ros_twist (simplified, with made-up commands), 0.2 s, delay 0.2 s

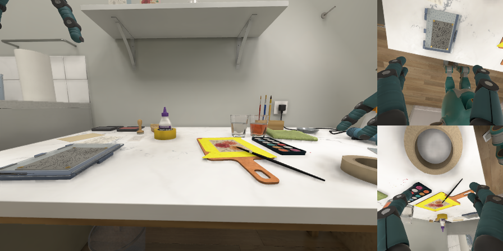R 377 -379 841, 33 35 -88, -73 68 0, 113, tips 0 -66 145, 12 65 147, -12 64 146. L 470 237 1023, 0 0 -100, 0 -100 0, 126, tips 0 75 145, 12 -74 147, -12 -74 147. Camera 178 -13 885, 98 -14 -14, -14 -99 0

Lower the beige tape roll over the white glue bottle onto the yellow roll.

right_twist: {linear: {x: -0.076, y: -0.085, z: -0.045}, angular: {x: -0.03, y: 0.03, z: 0.09}}
right_gripper: {position: 0.113}
right_thumb: {thumb_x: 0.000, thumb_y: 0.000, thumb_z: 0.000}
right_index: {index_x: 0.000, index_y: 0.000, index_z: 0.000}
right_middle: {middle_x: 0.000, middle_y: 0.000, middle_z: 0.000}
left_twist: {linear: {x: 0.000, y: 0.000, z: 0.000}, angular: {x: 0.00, y: 0.00, z: 0.00}}
left_gripper: {position: 0.126}
left_thumb: {thumb_x: 0.000, thumb_y: 0.000, thumb_z: 0.000}
left_index: {index_x: 0.000, index_y: 0.000, index_z: 0.000}
left_middle: {middle_x: 0.000, middle_y: 0.000, middle_z: 0.000}
